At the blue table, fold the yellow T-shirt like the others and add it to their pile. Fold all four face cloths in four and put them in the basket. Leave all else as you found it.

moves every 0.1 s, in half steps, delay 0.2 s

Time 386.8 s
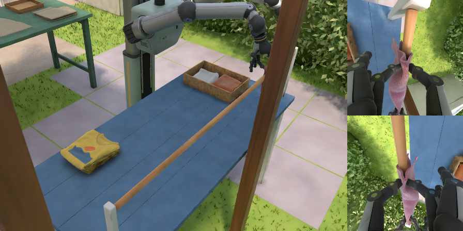C538 R622703610538592491427536558004t500486644i523577645m500508644r477578645e519642633 L656701651525593473575464445005t500513644i523422645m500491645r477415642e590642729

R493476505498500497500 L493476505498500497500
R491472504498500497500 L491472504
R489468502 L489468505499500498500m500509497
R488466503497500499500 L487466506499500498500
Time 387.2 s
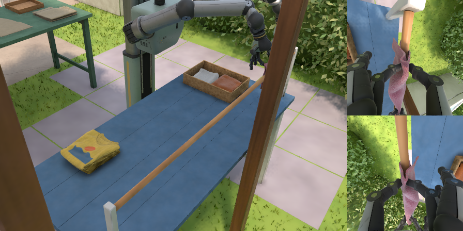C538 R622698610540591489428538558004t500486644i523577645m500507644r477578645e517639633 L655697651527592471574461446005t500513644i523422645m500491645r477415642e589639732

R486462505 L485462506
R483458507 L481458508
R477454506 L477456509m500509496
R471454508498500501500 L471454508t500493498
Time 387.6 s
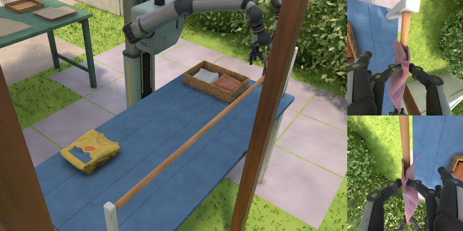C538 R619690611540591488428540557004t500486644i523577645m500507644r477578645e515635635 L652689653528592471574460446005t500513644i523422645m500491645r477415642e587635733

R467454508499500503500 L464454508501500502500
R460456508 L458456509
R451462507501500504500e463464499 L452462508502500503500m500510496
R446470506e458466492 L446470506e477472513
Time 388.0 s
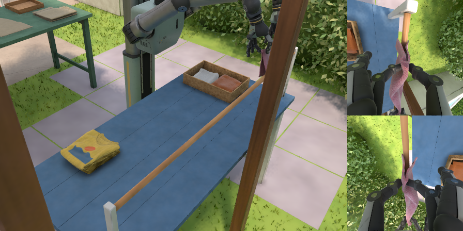C538 R614680612539591487428539557004t500486644i523577645m500507644r477578645e510629637 L646679654527592471574461446005t500513644i523422645m500491645r477415642e583630734

R442482504501500504500e456472482 L441480502502502503500e476470519
R440492500503500505500e453478474 L441490502503500505500e481476518
R440502498503500505500e454484468 L441502499502500506500e484480516
R441512495502500506500 L439512496503500505500e487486516
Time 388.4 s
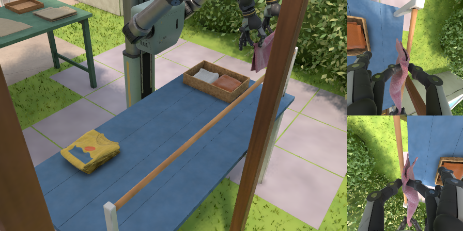C538 R602674613537592488426537557004t500486644i523577645m500507644r477578645e500622633 L635673655525593472575463445005t500513644i523422645m500491645r477415642e578623738

R441522492502500506500 L441520495503500505500e494492509
R444526490502500506500 L446526491503500505500
R449530486502502506500 L448530487503500505500
R452534487503500505500 L451534485503500505500
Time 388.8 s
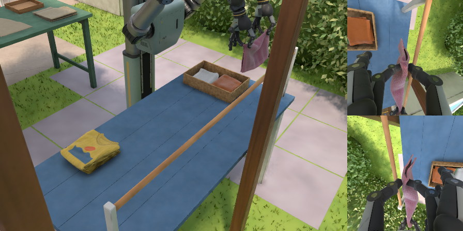C538 R590677612533594490425533558004t500486644i523577645m500508644r477578645e489620625 L622676654522594475576467444005t500513644i523422645m500491645r477415642e577621741

R454540486503500505500 L454540486502502506500
R457542483503500508500 L455542485502502506500
R461542483503500508500 L460542484503500505500
R461544483502500506500 L460544481503500505500
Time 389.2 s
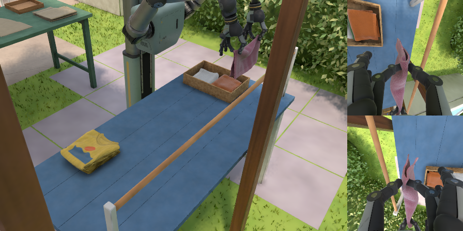C538 R579685609529595491424529559004t500486644i523577645m500508644r477578645e482622617 L612684651518596477577471443005t500513644i523422645m500491645r477415642e579623740

R462544480502500506500 L462546480503500505500
R464546479502500506500 L463546482503500505500
R466548479503500505500 L468548481503500505500
R471546479502500503500e482516478 L468546478501502504500
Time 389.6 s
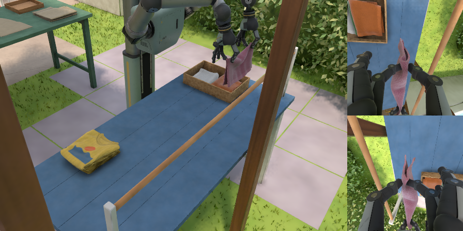C538 R571694604525597493423524559004t500486644i523577645m500508645r477578645e477626611 L603693647515597479578476442005t500513644i523422645m500490645r477415642e580627735

R471546479501500504500 L468548478501500504500
R473544482501500504500 L473546482502500503500
R476542483 L476542483
R479540483501500502500 L479538483501500502500
